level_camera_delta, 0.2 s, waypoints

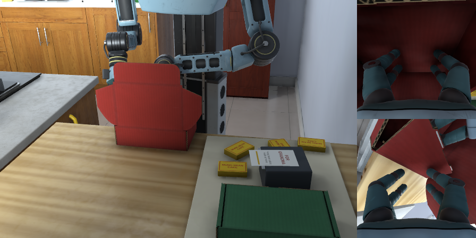R -211 515 1155, 2 83 -55, 50 -48 -72, 41, tips 18 -31 131, 19 27 130, -19 29 131, -19 -29 131. L -67 594 1111, -5 98 -19, 97 0 -25, 64, tips 19 41 131, 19 -40 131, -19 -40 131, -19 39 131. Base. Camera 616, -2 44 90, 100 3 0

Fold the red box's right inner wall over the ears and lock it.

R509506496505477519512t500500500i500512501m500503500r500497500 L502509500499500500504t501500501i500496501m500500500r500501500 B500500500
